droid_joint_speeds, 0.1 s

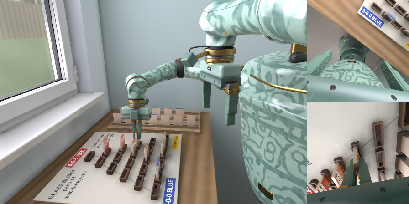R joints 114 76 -105 112 -112 91 123, 470 -364 66, 7 14 -99, -91 42 -1, 7. L joints 140 11 -86 109 -87 107 -120, 329 -14 275, 0 0 -100, -7 -100 0, 110. Torso joints 229. Base. Camera 611 428 466, -25 -92 -31, -96 28 -4

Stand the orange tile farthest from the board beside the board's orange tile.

[-0.08, -0.01, -0.02, 0.00, -0.01, -0.09, 0.05, 1.00, 0.00, 0.01, 0.00, 0.01, 0.00, 0.00, 0.00, 0.00, 0.000, 0.000, 0.000, 0.00]
